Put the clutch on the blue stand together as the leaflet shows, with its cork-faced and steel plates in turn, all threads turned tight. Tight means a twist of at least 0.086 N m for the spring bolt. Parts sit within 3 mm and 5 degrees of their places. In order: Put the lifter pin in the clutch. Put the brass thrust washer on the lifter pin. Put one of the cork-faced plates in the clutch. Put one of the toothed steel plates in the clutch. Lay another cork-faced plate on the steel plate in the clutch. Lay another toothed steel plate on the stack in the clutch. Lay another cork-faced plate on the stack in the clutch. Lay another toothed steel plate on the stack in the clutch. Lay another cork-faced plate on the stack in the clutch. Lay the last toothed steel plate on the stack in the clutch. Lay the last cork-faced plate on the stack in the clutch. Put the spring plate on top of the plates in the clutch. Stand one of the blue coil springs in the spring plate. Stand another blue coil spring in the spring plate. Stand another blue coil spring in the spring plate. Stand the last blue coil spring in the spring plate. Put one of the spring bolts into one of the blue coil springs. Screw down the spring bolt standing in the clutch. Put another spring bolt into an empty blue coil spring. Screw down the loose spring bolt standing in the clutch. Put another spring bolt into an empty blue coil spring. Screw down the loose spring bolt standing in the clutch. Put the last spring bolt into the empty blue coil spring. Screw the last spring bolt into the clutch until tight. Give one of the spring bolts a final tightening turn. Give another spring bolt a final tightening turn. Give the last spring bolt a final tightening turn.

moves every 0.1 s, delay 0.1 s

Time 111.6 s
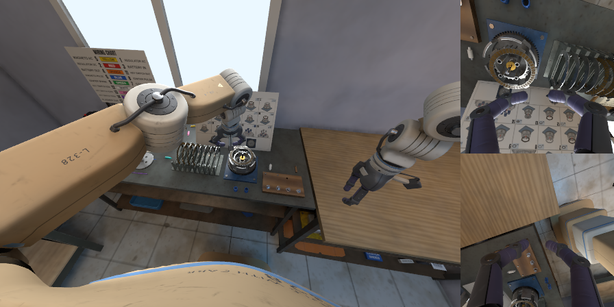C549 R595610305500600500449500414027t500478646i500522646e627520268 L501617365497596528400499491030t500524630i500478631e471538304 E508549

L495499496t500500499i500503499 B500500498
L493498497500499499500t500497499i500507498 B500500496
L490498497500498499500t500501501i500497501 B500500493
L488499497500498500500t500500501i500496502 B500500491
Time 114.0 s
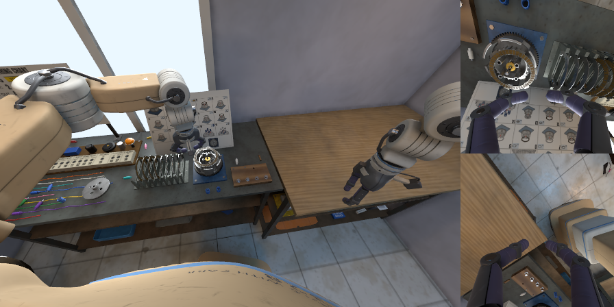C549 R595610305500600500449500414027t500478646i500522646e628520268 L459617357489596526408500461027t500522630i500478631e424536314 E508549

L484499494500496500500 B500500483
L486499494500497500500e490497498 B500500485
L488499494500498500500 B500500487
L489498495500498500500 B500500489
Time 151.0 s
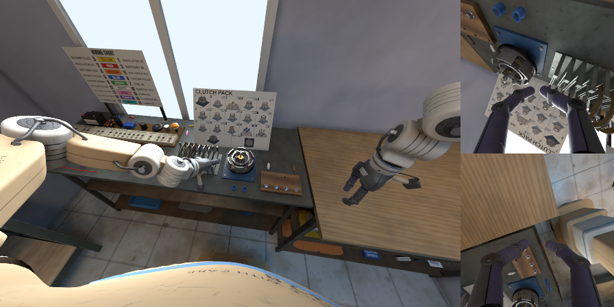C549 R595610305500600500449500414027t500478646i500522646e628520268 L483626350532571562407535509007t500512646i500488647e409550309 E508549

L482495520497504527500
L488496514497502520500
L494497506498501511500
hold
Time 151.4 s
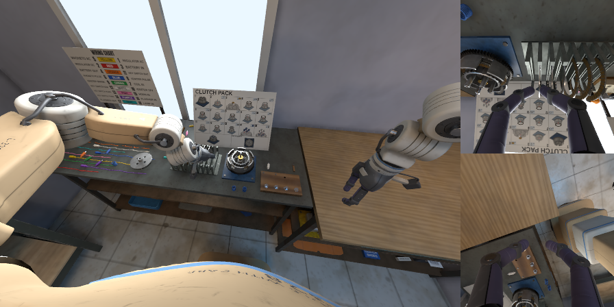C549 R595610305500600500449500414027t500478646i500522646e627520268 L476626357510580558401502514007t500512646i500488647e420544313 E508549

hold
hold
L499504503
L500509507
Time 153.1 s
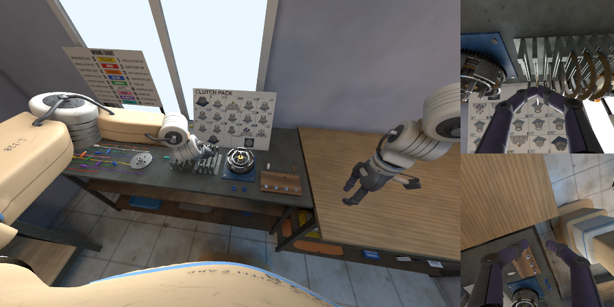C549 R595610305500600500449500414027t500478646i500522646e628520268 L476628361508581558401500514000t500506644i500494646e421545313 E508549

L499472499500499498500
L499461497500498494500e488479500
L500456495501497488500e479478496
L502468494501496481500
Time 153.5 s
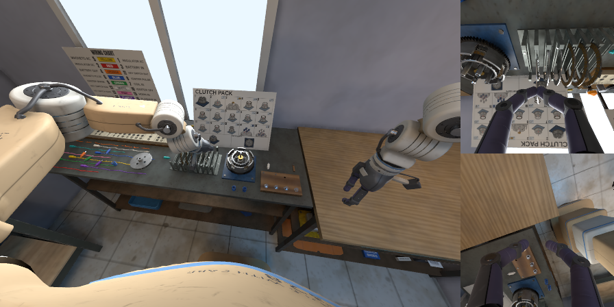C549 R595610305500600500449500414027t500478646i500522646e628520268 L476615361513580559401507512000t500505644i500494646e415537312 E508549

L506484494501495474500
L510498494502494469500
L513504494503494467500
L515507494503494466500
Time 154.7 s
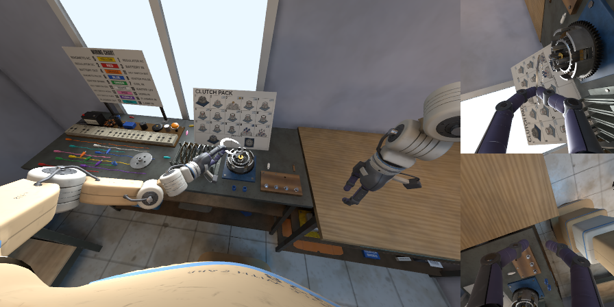C549 R595610305500600500449500414027t500478646i500522646e628520268 L499617355563511576485599498000t500505644i500494646e409586288 E508549

L520523493502497489500e541527485
L512524496e532517490
L504522497
L500513498
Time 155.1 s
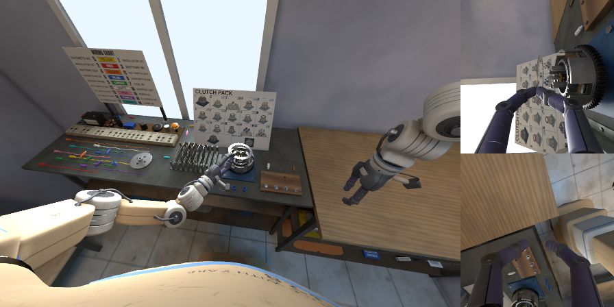C549 R595610305500600500449500414027t500478646i500522646e627520268 L505625354562500579500600500000t500505644i500494646e420594284 E508549

hold
hold
L499499499
hold
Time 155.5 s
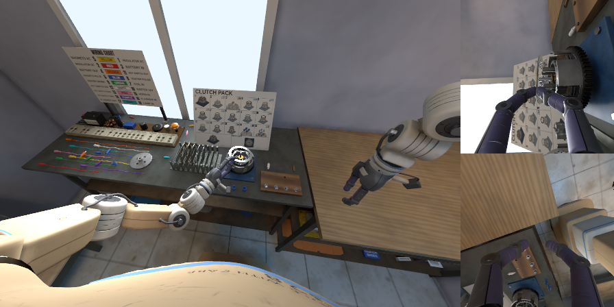C549 R595610305500600500449500414027t500478646i500522646e628520268 L506629353562500579500600500000t500505644i500494646e422595282 E508549

hold
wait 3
L500499500500499500500
L501500501
L500506500
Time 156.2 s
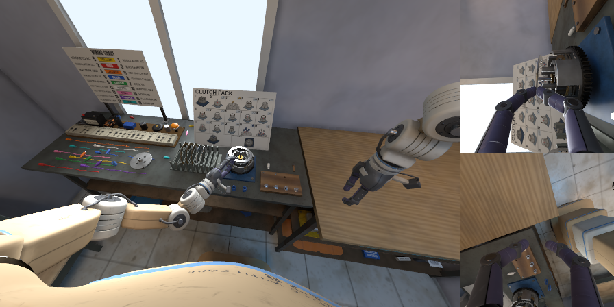C549 R595610305500600500449500414027t500478646i500522646e628520268 L506629354561500579500600500000t500505644i500494646e423596282 E508549

L499512499
L499512499
L499510499
L499509499
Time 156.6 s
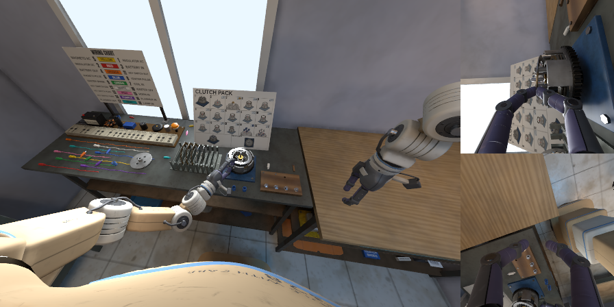C549 R595610305500600500449500414027t500478646i500522646e628520268 L506634354561500579500600500000t500505644i500494646e427598280 E508549

L499508499
L499505499
Lt500475484i500541468
hold
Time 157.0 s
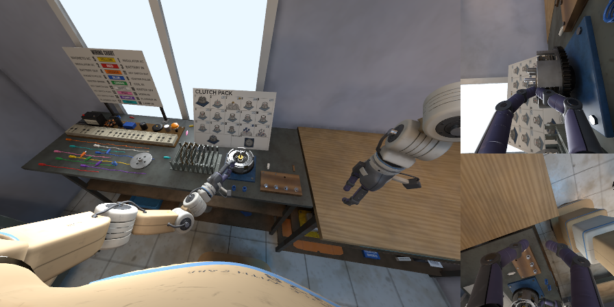C549 R595610306500600500449500414027t500478646i500522646e627520269 L506637354561500579500600500000t500504643i500494646e430599278 E508549

hold
L498500498t500487493i500523487
L498501497t500501500i500501500
L496501495t500502500i500498500
L494500492t500503500i500497500
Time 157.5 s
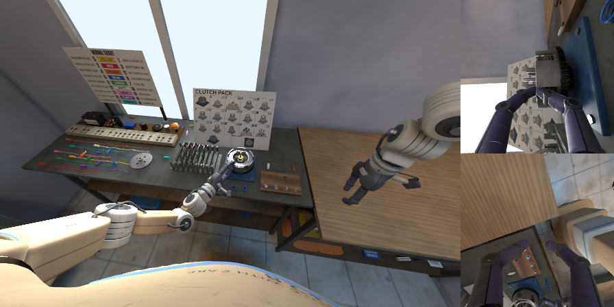C549 R595610306500600500449500414027t500478646i500522646e627520268 L506637354561500579500600500000t500506644i500492647e429599278 E508549

L489500487i500499499
L485498483500500501500
L480494485500502507500i500498500
L474490491499504516500t500502501i500498500e453475520
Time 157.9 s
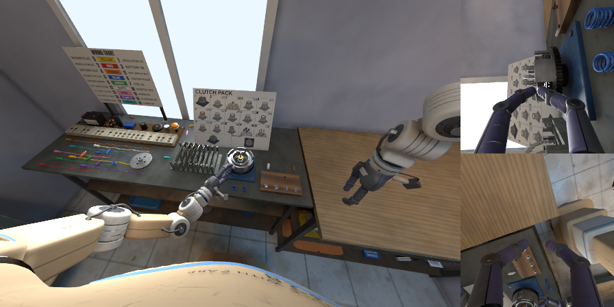C549 R595610305500600500449500414027t500478646i500522646e627520268 L501638348561502579497600499001t500508644i500490646e419598278 E508549

L466485497497508527500t500503501e440455532
L459481501495510536500e436438533
L456479502494512542500t500502501i500499500e442428528
L458479502494513542500t500502501e458428522
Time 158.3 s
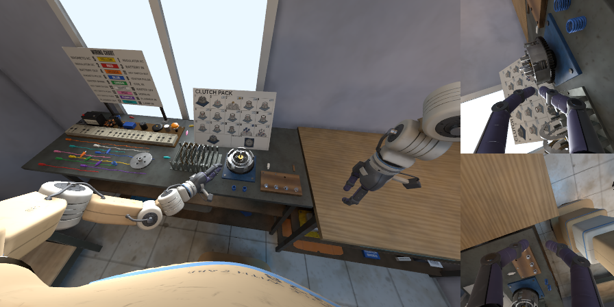C549 R595610305500600500449500414027t500478646i500522646e628520268 L486633347562533571456590496005t500511645i500489646e395575289 E508549

L457480506495512540500e474433519
L456483512495511539500e489441518
L455487520495510537500e503450520
L453489527495508535500e513457522
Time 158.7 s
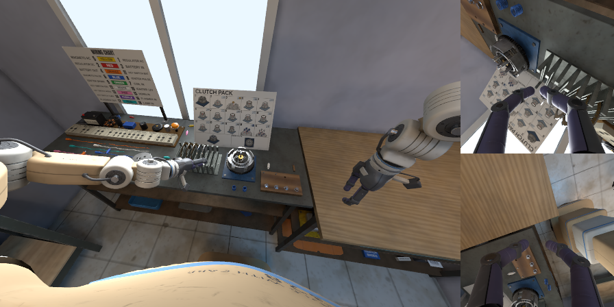C549 R595610305500600500449500414027t500478646i500522646e628520268 L468627350543568559414551503008t500513646i500488646e388550296 E508549

L456492528495507532500e521467522
L460492527496506529500e523474520
L468493521497505524500
L478494514497503517500
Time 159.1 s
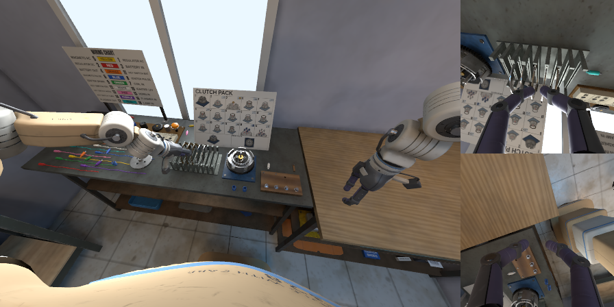C549 R595610305500600500449500414027t500478646i500522646e628520268 L450625361516584552401511512008t500513646i500488646e394540303 E508549

L489496508498501509500
L496497503
hold
L500498499
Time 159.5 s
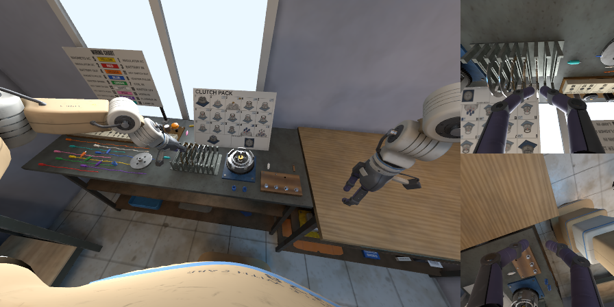C549 R595610305500600500449500414027t500478646i500522646e628520268 L445624364508587549401501514008t500513646i500488646e397538304 E508549

hold
hold
L501499499
hold
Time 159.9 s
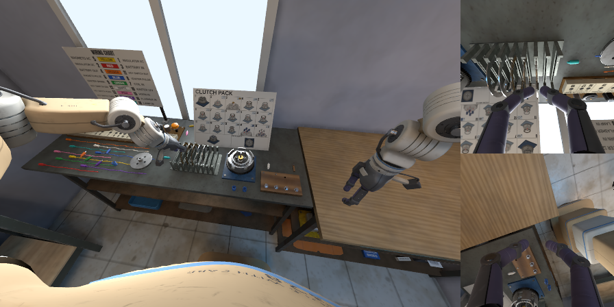C549 R595610305500600500449500414027t500478646i500522646e628520268 L445624364507587549401501514008t500513646i500488646e397538305 E508549

hold
L500499499
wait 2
L500503501
L500508503500500501500
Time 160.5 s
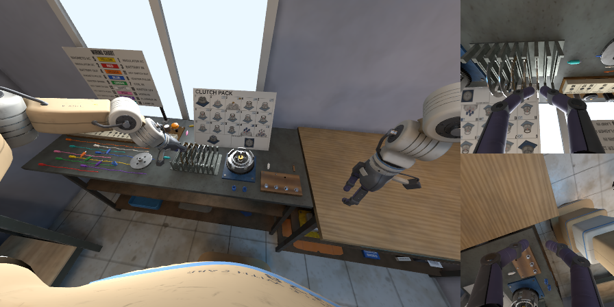C549 R595610305500600500449500414027t500478646i500522646e628520268 L446625364507587549401501514008t500513646i500488646e398539305 E508549

L500510504
L500509504t500495500i500504500
L500505502
Lt500495500i500504500
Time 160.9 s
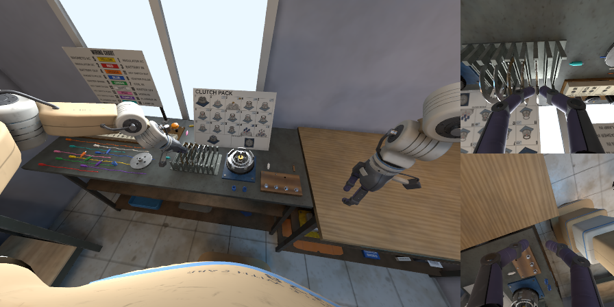C549 R595610305500600500449500414027t500478646i500522646e628520268 L446629366507587549401500514004t500510646i500490646e400541306 E508549

L500498499501500500500t500495500i500505500
Lt500494497i500509496
Lt500484490i500525485
Lt500474483i500538472
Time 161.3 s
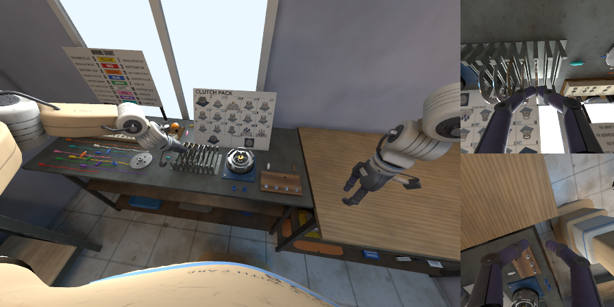C549 R595610305500600500449500414027t500478646i500522646e628520268 L446629366507586550401500514000t500507646i500492646e400541306 E508549

Lt500472481i500540470
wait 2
Li500538471
L499495499
L500491499
L500488499
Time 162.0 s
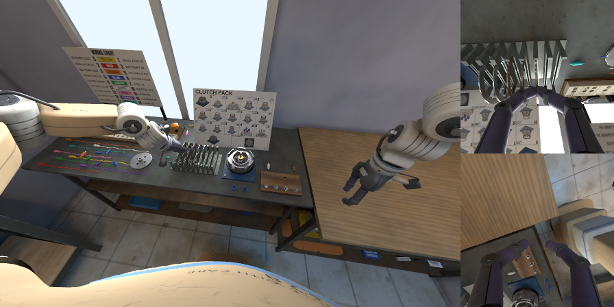C549 R595610305500600500449500414027t500478646i500522646e628520268 L446628366507586550401500514000t500506645i500494645e399540306 E508549

L500486498
L499479498500500499500
L498468498500500498500
L495456495500499495500e486478491
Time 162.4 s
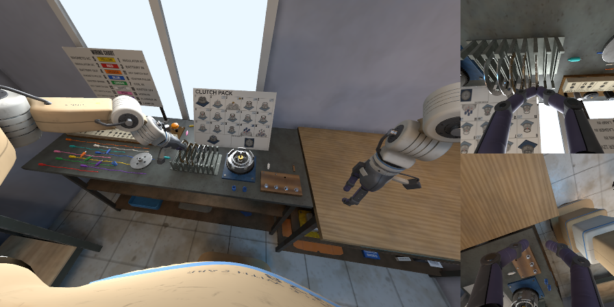C549 R595610305500600500449500414027t500478646i500522646e628520268 L446621366508586550401501514000t500506645i500494645e397536304 E508549

L493448493501498492500e479475485
L495449493501497489500e478481483
L502457493501496487500e481488484
L514479492502495479500e481504485
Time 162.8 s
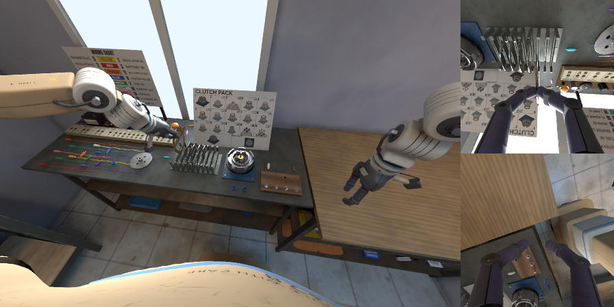C549 R595610305500600500449500414027t500478646i500522646e628520268 L444600364517584552401513510000t500506645i500494645e388528298 E508549

L526498491503493471500
L534511490504492467500
L538516490504492466500
L541519489505492465500
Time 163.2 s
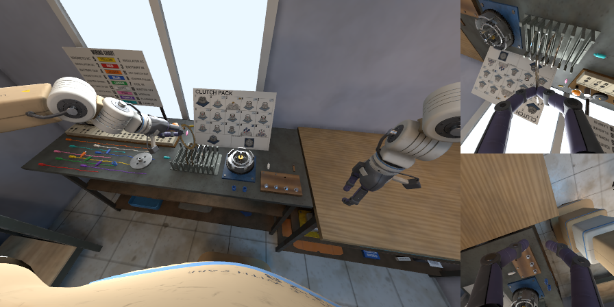C549 R595610305500600500449500414027t500478646i500522646e628520268 L457600361542569558414551502000t500506645i500494645e380539291 E508549

L542520489505491465500
L543522489505491465500
L545523489505491465500e527561502
L547524489505491466500e541568501
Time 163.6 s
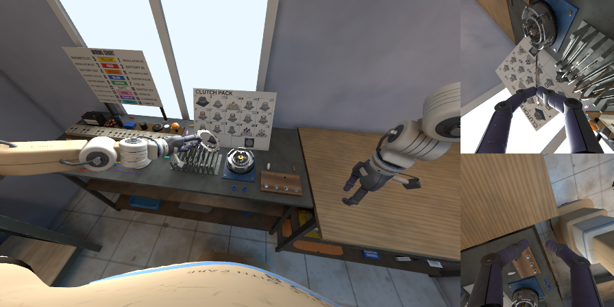C549 R595610305500600500449500414027t500478646i500522646e628520268 L476608358562539568449586497000t500506644i500494645e386561290 E508549

L548524489506491467500e554573495
L547524489505491471500e562569488
L545523489504493477500e564557483
L536524490503495486500e555540484
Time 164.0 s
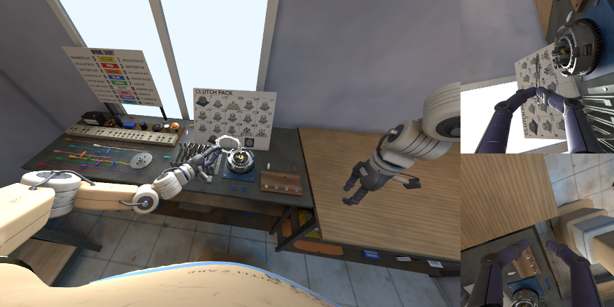C549 R595610305500600500449500414027t500478646i500522646e628520268 L496617354564507577491600498000t500506644i500494645e409588287 E508549

L526525493
L514526495500499499500
L504523497
L499514498
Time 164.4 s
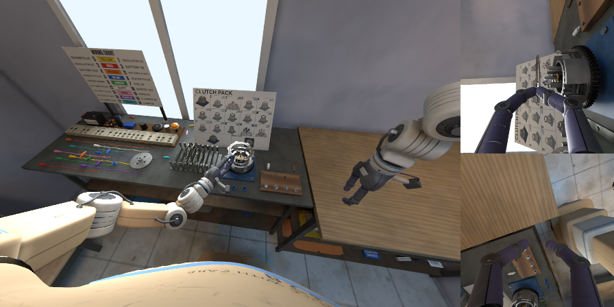C549 R595610305500600500449500414027t500478646i500522646e627520268 L505628353562500579500600500000t500506644i500494645e422596282 E508549

L499504499
hold
hold
hold
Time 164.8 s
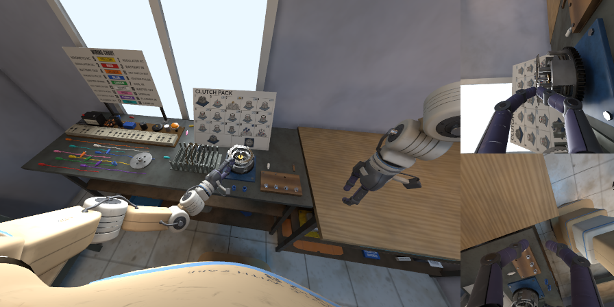C549 R595610305500600500449500414027t500478646i500522646e628520268 L505631352562500579499600500000t500506644i500493645e423596281 E508549

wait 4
L500499498500499500500
L500500498500497500500
L500503498
L499506499
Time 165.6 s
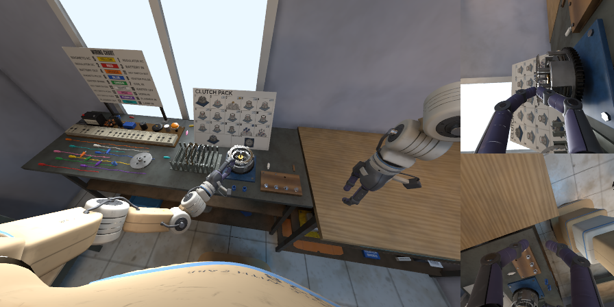C549 R595610305500600500449500414027t500478646i500522646e627520268 L506632352560500580499600500000t500506644i500493645e424597280 E508549

L499507499
L499506499
L499506499
L499506499
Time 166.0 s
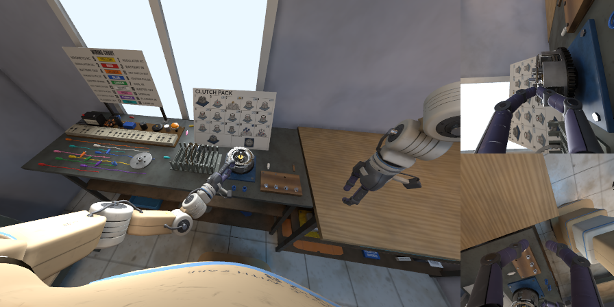C549 R595610305500600500449500414027t500478646i500522646e628520268 L506635352559500580499600500000t500506644i500494645e427599278 E508549

L499506499
L499506499
hold
hold
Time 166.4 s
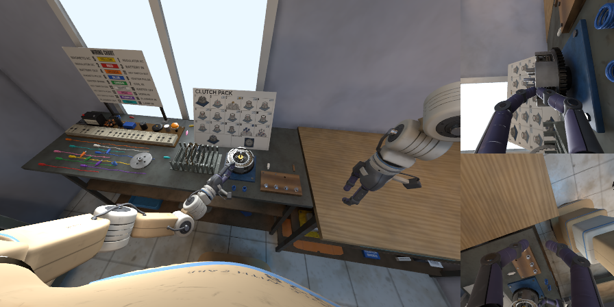C549 R595610305500600500449500414027t500478646i500522646e627520268 L506638352560500580499600500000t500506644i500493645e429600277 E508549

hold
Lt500474483i500539470
hold
L498498500
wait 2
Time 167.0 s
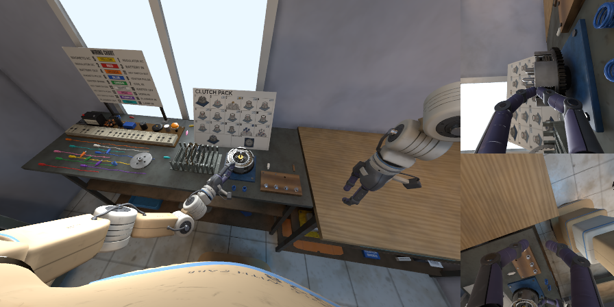C549 R595610305500600500449500414027t500478646i500522646e627520268 L505638352559500580499600500000t500506644i500494645e429599277 E508549

hold
Lt500486493i500522488
L498499498t500499500i500501500
Lt500502500i500498500
Lt500502500i500498500
L499498499t500502499
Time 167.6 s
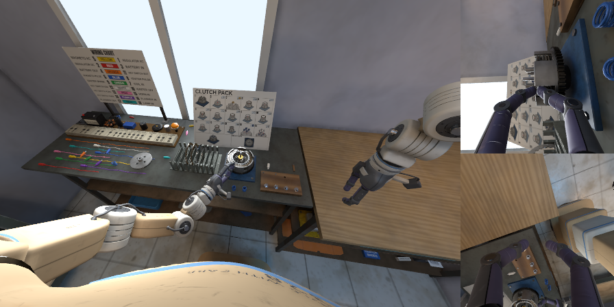C549 R595610305500600500449500414027t500478646i500522646e627520268 L505638352559500580499600500000t500507645i500491646e429600277 E508549

hold
L498499498
L496499495
L492498489
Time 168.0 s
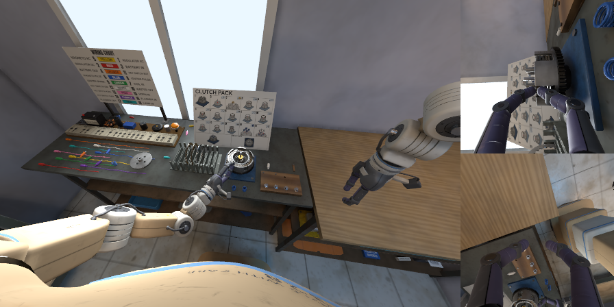C549 R595610305500600500449500414027t500478646i500522646e627520268 L505638352559500580499600500001t500509644i500490646e428600277 E508549

L486498483
L483495483500501505500
L482491488500504515500t500502501i500499500e462480518
L480486495498507527500t500503501i500498500
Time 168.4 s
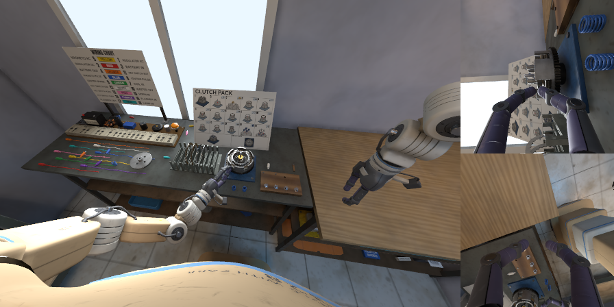C549 R595610305500600500449500414027t500478646i500522646e627520268 L499637346560505580493600499002t500509644i500490646e416596279 E508549

L477481500497509538500t500503501
L477479501496510543500t500502501
L477479502496511545500i500499501e470439534
L478482505496511543500e487439535
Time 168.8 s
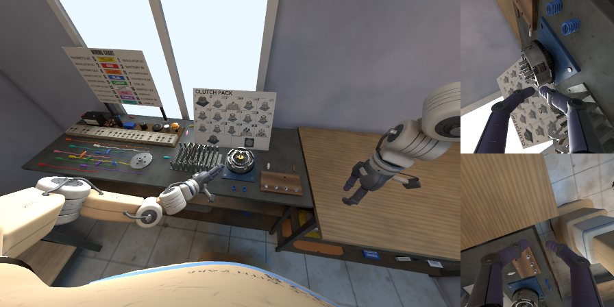C549 R595610305500600500449500414027t500478646i500522646e628520268 L490631345557542571442581499007t500512646i500489646e398574293 E508549

L476486511497509539500e501446532
L473488517498508537500e513453530
L472490521497507536500e526461529
L472492524496506534500e535469526
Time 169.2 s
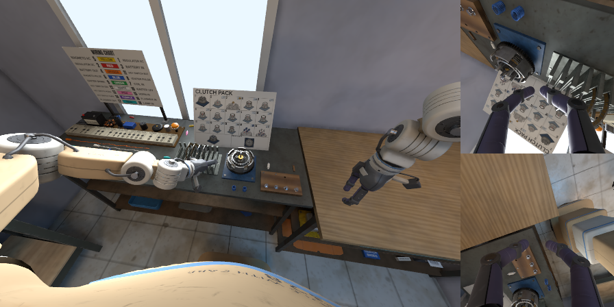C549 R595610305500600500449500414027t500478646i500522646e628520268 L480627350535569563408539508007t500512646i500488647e401555304 E508549

L476494522497505530500e536477521
L482495517497503523500e532485515
L489497510498502514500e522490509
L495498503499500506500
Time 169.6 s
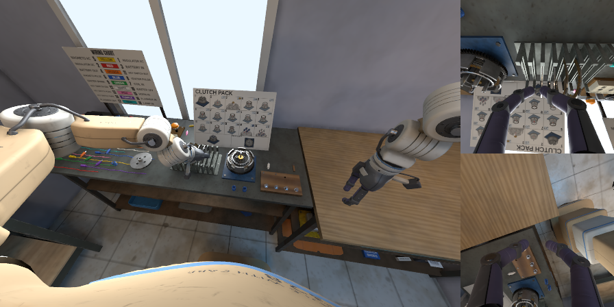C549 R595610305500600500449500414027t500478646i500522646e628520268 L470625358511580559401503514007t500512646i500488647e411548310 E508549

hold
hold
L500499500
L500504503
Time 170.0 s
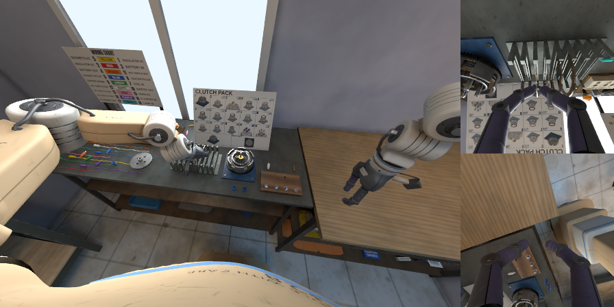C549 R595610305500600500449500414027t500478646i500522646e628520268 L470625358509581558401500514007t500512646i500488647e413547311 E508549

L500509506
L501511507
L501510507t500495500i500506500
L500506504
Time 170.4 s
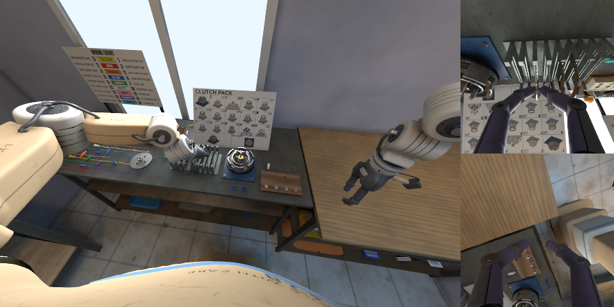C549 R595610305500600500449500414027t500478646i500522646e628520268 L470630361508581558401500514007t500512646i500488647e414550310 E508549

L499501500t500495500
L499498498500500500500i500502499
Lt500489495i500518491
Lt500479487i500533478
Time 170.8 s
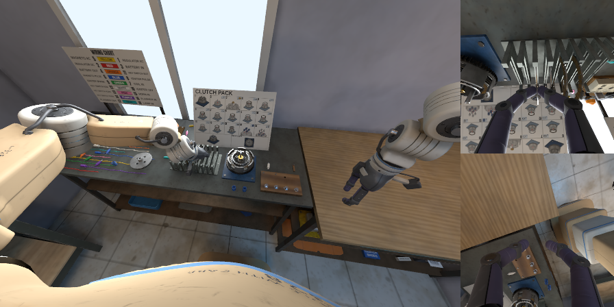C549 R595610305500600500449500414027t500478646i500522646e628520268 L470631362508581558401500514000t500508646i500492647e415550310 E508549

Lt500472480i500541467
Lt500473481i500540468
L499498499t500473482i500540469
L499495499
